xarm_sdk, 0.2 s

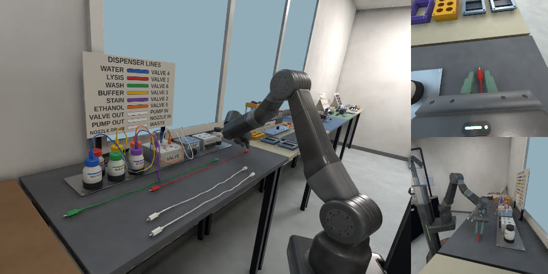R 379 -574 45, -33 -63 -71, -89 46 0, 24. Base. Camera 370 615 410, 19 -94 -28, -97 -22 9
arm.set_servo_cartesian([379.0, -574.3, 45.2, -180.0, -44.9, -117.7])
arm.set_gripper_position(182)
base.move(0.0, 0.0, 0.0)

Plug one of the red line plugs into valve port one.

arm.set_servo_cartesian([376.4, -578.9, 31.2, -180.1, -44.9, -117.1])
base.move(0.0, -0.1, 0.0)
